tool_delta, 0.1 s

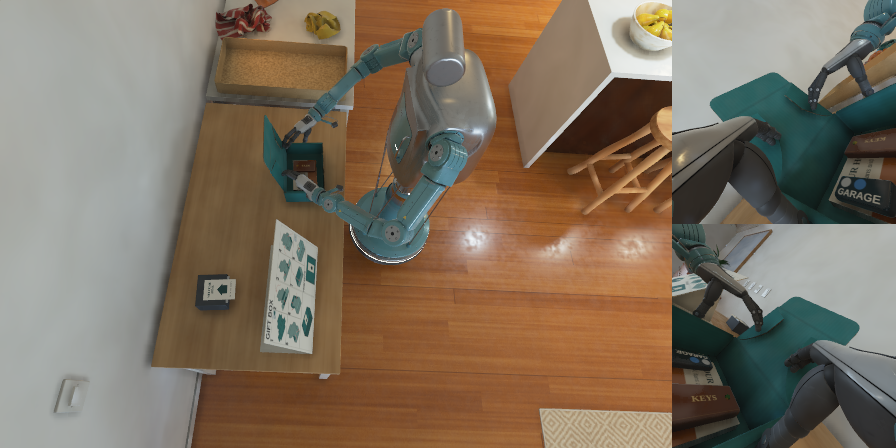R -88 1442 1011, -39 81 -43, -62 -58 -53, 96, tips 11 -17 121, 21 107 123, 5 107 125. L -76 1441 817, -45 81 38, 68 58 -44, 96, tips 13 25 117, 21 -114 120, 5 -113 121. Base. Camera 1544, 6 91 41, 100 -6 0

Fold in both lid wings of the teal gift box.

R502501503502499503500t515489492i500509495m499515492 L501500503497498496500t510503497i500498499m499492496 B500500500
